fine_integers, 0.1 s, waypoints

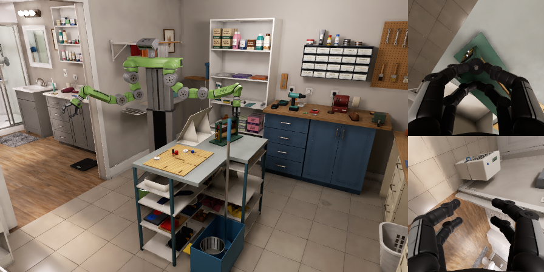R 547 -553 266, 56 -43 -70, 56 -43 71, 53, tips 19 -34 146, 18 35 146, -18 35 146, -18 -34 146. L 5 784 206, 0 -1 -100, 92 39 0, 20, tips 19 18 145, 18 -18 146, -18 -3 146, -18 6 145. Base. Camera 2360 1094 896, -91 -23 -35, -25 97 1
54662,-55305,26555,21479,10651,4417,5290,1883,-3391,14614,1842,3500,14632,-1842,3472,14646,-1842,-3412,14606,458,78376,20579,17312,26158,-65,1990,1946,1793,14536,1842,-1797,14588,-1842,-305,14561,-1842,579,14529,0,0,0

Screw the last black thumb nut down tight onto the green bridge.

54645,-55298,26557,21475,10637,4447,5338,1883,-3410,14617,1842,3487,14634,-1842,3462,14648,-1842,-3443,14611,145,78283,20697,20297,23959,-61,561,1855,-1787,12451,1842,3089,10997,-1842,4286,10369,-1842,-3908,10541,67,-16,0
